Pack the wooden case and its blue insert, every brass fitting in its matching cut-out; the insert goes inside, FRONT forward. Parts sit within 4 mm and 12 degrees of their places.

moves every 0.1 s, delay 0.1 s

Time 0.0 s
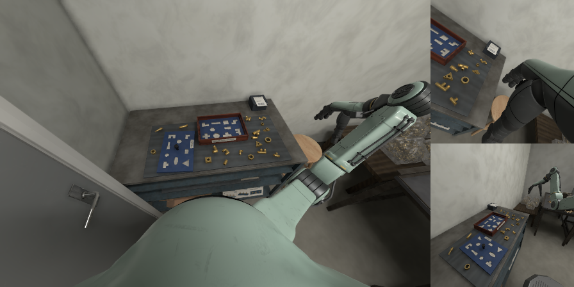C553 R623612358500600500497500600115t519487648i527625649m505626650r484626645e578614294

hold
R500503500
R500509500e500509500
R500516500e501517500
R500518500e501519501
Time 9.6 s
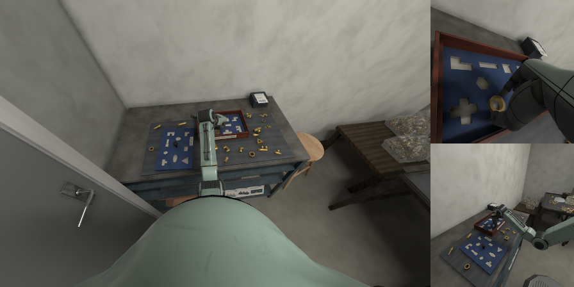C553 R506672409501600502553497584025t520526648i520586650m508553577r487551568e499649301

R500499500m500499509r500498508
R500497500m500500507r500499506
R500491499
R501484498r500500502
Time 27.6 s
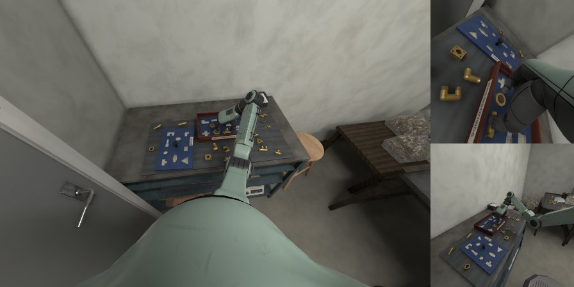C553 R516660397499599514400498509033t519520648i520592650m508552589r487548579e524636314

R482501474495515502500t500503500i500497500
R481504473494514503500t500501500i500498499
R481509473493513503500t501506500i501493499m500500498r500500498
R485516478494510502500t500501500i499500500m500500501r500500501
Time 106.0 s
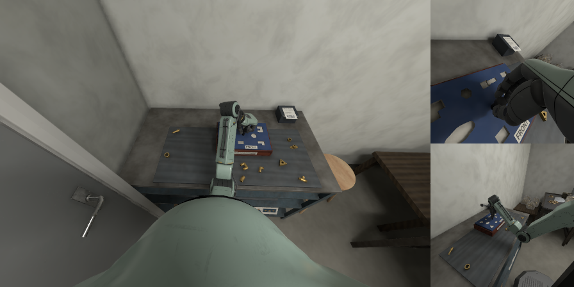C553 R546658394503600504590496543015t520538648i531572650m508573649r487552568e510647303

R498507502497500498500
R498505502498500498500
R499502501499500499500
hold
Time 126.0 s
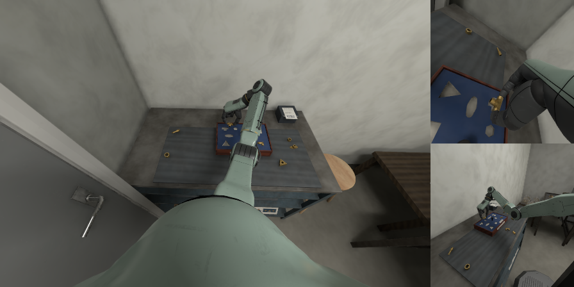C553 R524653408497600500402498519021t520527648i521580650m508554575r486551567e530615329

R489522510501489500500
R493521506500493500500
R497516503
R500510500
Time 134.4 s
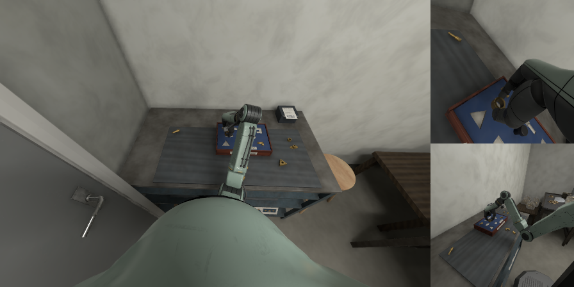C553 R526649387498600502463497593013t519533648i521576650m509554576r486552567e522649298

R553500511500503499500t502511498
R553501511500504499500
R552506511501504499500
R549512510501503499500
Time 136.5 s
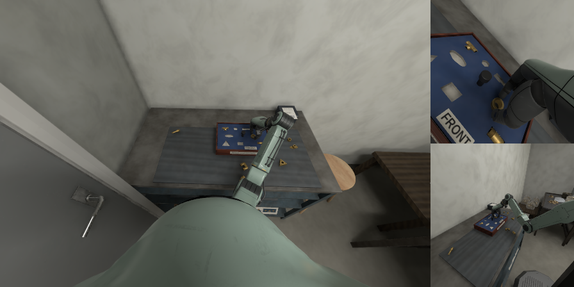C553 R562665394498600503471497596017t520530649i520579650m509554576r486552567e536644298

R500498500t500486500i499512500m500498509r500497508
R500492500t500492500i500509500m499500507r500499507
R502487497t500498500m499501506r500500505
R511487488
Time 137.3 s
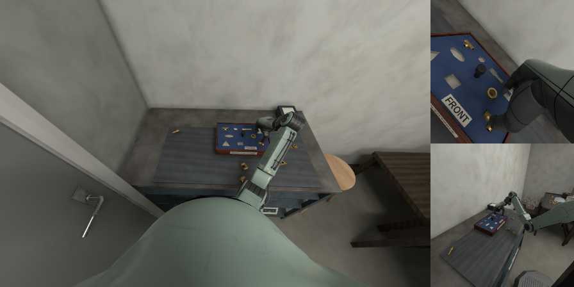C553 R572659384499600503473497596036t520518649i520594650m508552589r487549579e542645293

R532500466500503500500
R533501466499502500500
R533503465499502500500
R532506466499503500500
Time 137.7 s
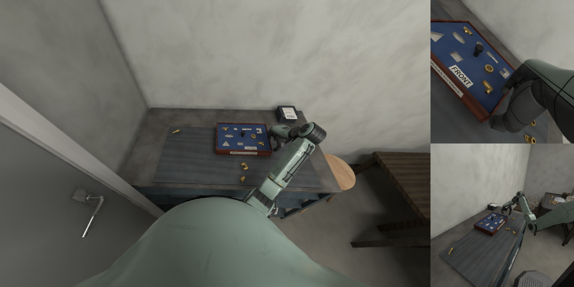C553 R587659368499600503477497597036t520518649i520594650m508552589r487549579e547647286

R529511469
R522516477499502499500
R514519485
R506513493
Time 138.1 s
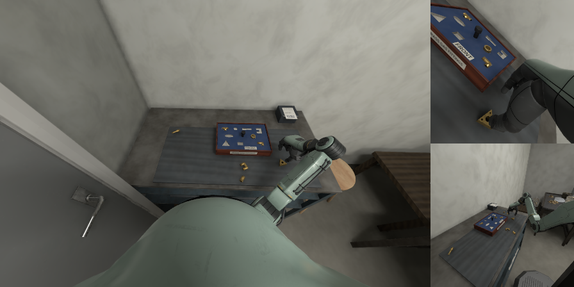C553 R598665356499600502480497598036t520518649i520594650m508552589r487549579e549648279

R501505499500500500500
hold
hold
R500510500t500502500i500498500
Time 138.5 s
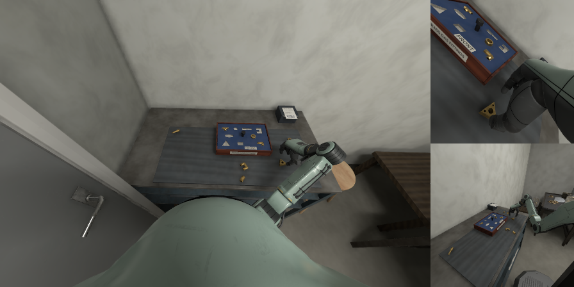C553 R599667355499600502480497598036t520518649i520594650m508552589r487549579e549649279

R499520499t500505500i500494500
R499520499500500499500
R500515500t500504500i500494500
R500511500t500504500i500494500
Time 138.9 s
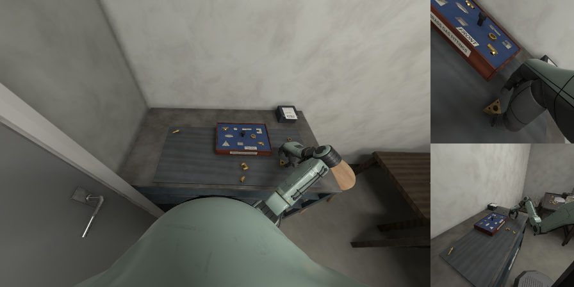C553 R599675355500600502480498598029t520523649i520589650m508552589r487549579e546651277

R500506500t500504500i500494500
R500502500t500504500i500494500
Rt500504500i501494500
Rt500504500i501493500
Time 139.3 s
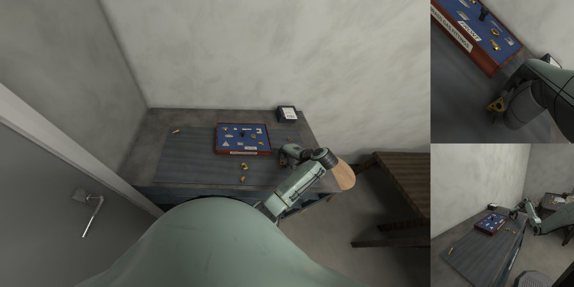C553 R599677355500600502480498598022t520527649i520583651m508552589r487549579e546651277

Rt500503499i500495499
Rt501509498i501491497m500500498r500500498
Rt501515497i502486496m500500496r500500496
Rt501517497i502485496
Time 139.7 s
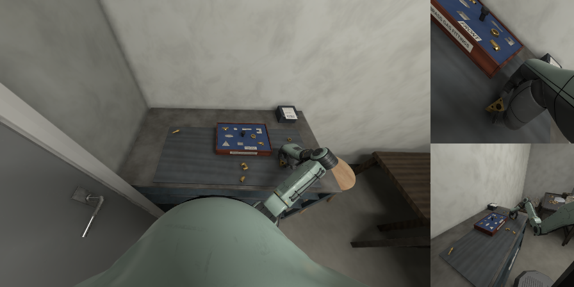C553 R599677355500600502480498598020t520527649i521580650m508553588r487549578e546651277

Rt501517496m500500496r500500497
R500497500i502485496m500500496r500500497
R500494500r500500497
R500490500m500500496r500501497
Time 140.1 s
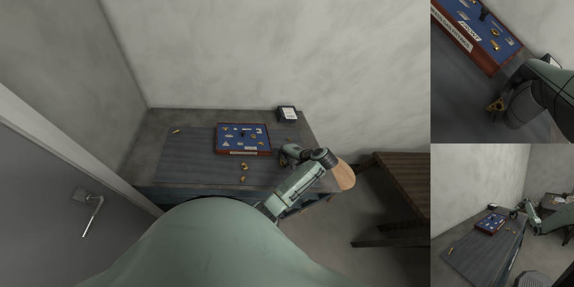C553 R599676355500600502480498598019t520528648i521580650m508553583r487549574e546651277

R498485501m500500496r500501497
R492475503500501500500
R484469505m500500497r500501497
R471472510500502500500
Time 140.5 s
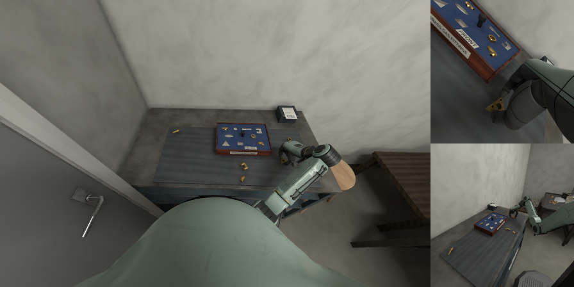C553 R597668356500600503481497598019t520528648i521580650m508553578r487550570e546650279

R459479514500504501500m500501498r500501498
R452488517499504501500
R450494518500504500500
R450499517500504500500
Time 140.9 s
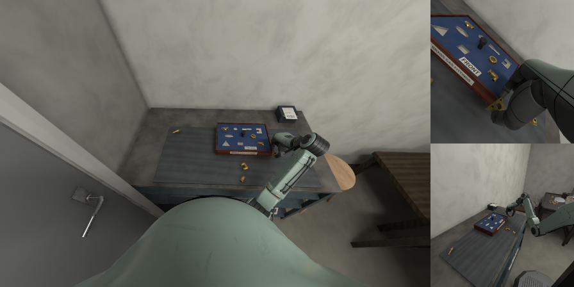C553 R578660362500600502487498599019t520528648i521580650m508554576r487551568e537653281

R450500517500504501500
R450500517500504501500
R450500517500504501500
R450499517500504500500
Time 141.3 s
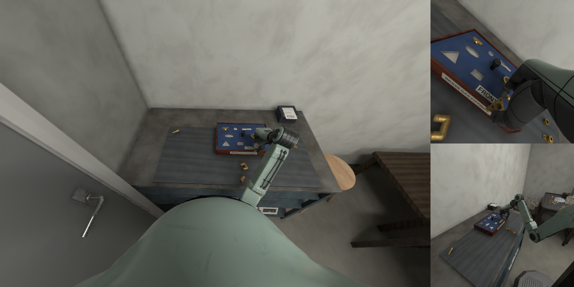C553 R556660370500600502493498600019t520528648i521580650m508554576r487551568e526656282

R450500517501504500500
R450500517501504501500
R451500517500504501500
R456502515500503500500
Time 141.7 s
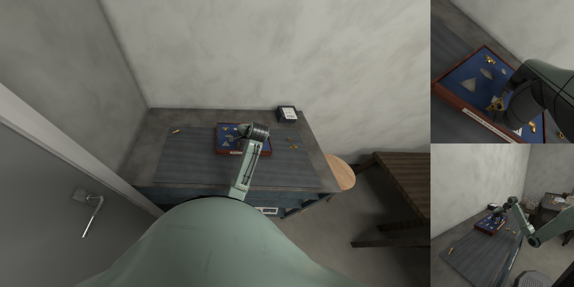C553 R534660377500600502500498600019t520528648i521580650m508554576r487551568e516657284

R463504513500503500500
R477507508t503516497r500501499
R490508503
R497506500501500501500
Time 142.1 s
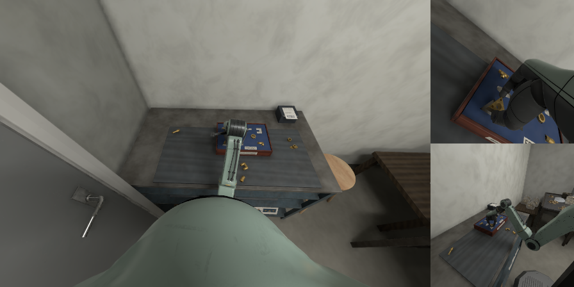C553 R520663382501600502504498600020t521528649i521580650m508554576r486552567e511658283

hold
hold
hold
R501503500500499500500t500512497i501488497
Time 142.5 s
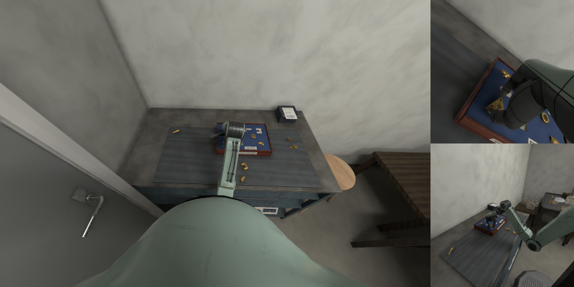C553 R520663382500600503504497600020t521528649i521580650m508554576r486552567e511658283

R502506501500498499500t500504499i500496499
R501505500t500499500i500501500
R500502500
Rt500499500i500501500
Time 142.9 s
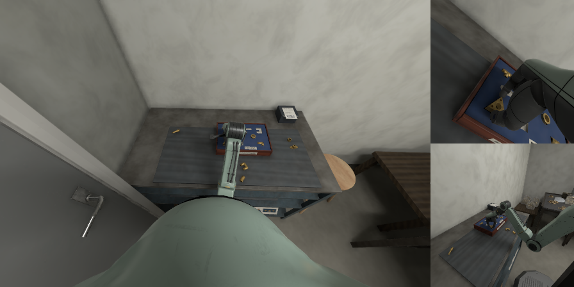C553 R520665382501600502502498600022t521527649i520582650m508554576r486552567e511659282

hold
Rt500497500i500504500m500499504r500498504
Rt499494500i499508500m500499508r500497507
R500499500t499494500i499508500m500498509r500497508
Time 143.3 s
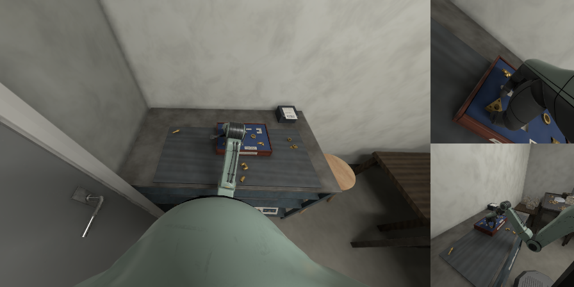C553 R520665382501600503502497600024t521525649i520584650m508553578r487551569e511658282

R500497499t499497500m500500507r500499507
R500492499m500500505r500500505
R502487496500501501500r500500504
R507487482500506504500m500500503
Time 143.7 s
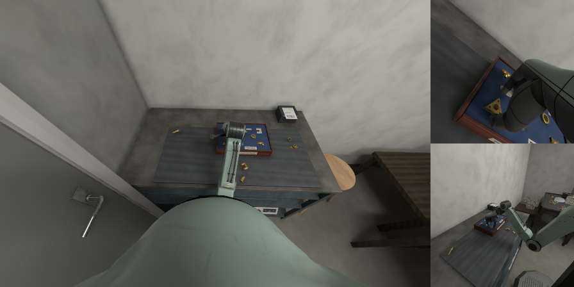C553 R520663382501600503502497600032t520521649i519591650m508552587r487549578e511658283

R513490468500511507500
R518494458501513509500
R519497454501514509500
R519500453501515509500
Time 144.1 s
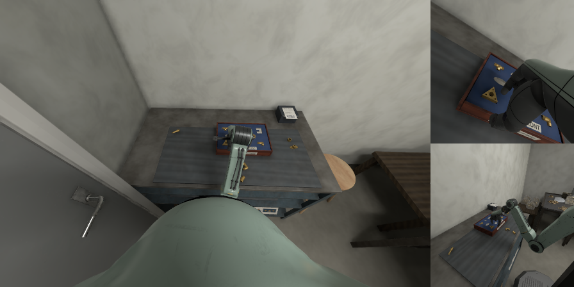C553 R526659367490599505519497598032t520521649i519591650m508552590r487548580e512662271

R518501454502515510500
R518502453502515510500
R519503452503515509500
R519507452503515508500
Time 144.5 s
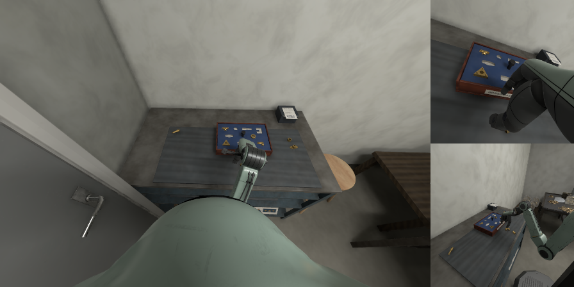C553 R534659347478597513541497591032t520521649i519591650m508552590r487548580e508665253

R517512455503514508500
R513518465503511506500
R508522478502507503500
R504516489500504501500
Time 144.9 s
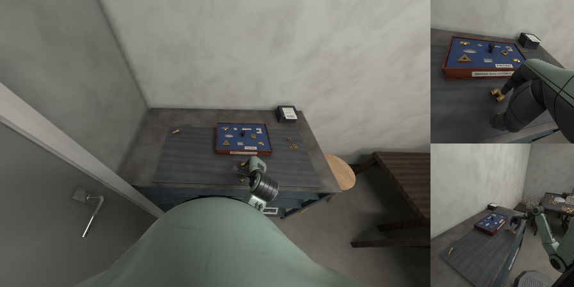C553 R540665331471593523557498582032t520521649i519591650m508552590r487548580e496665237

hold
hold
hold
R500510500t500502500i500497500
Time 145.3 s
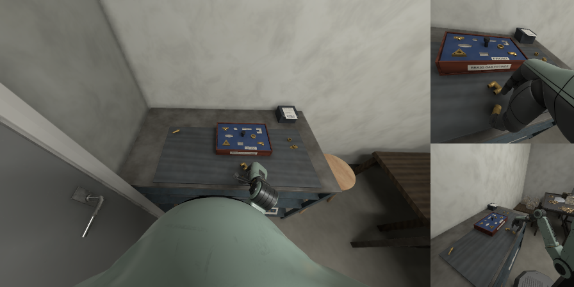C553 R540667329471593523559498581032t520521649i519591650m508552590r487548580e495665236

R500519500t500505500i501494500
R499520499t500505500
R500515500t499505500i500494500
R500510500t500504500i500494500
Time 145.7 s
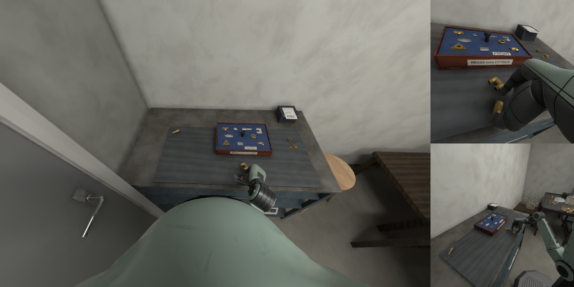C553 R540674329471593523559498581025t520525649i520586650m508552590r487548580e492664232

R500506500t500504500i500494500
Rt500504500i500494500
Rt500504500i501494500
Rt500505500i501494500
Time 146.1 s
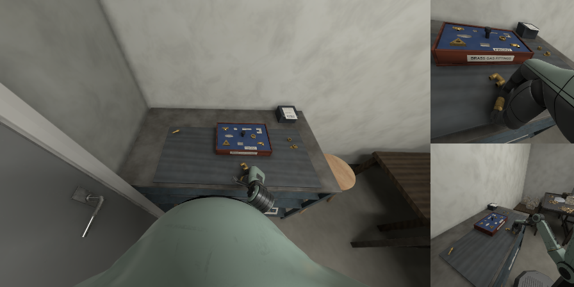C553 R540677329471593523559498581016t519530649i520579651m508552590r487548580e491664231

Rt500502499i500496499
Rt501508498i501491497m500500498r500500498
Rt501514497i502486496m500499496r500500496
Rt501516496i502485496
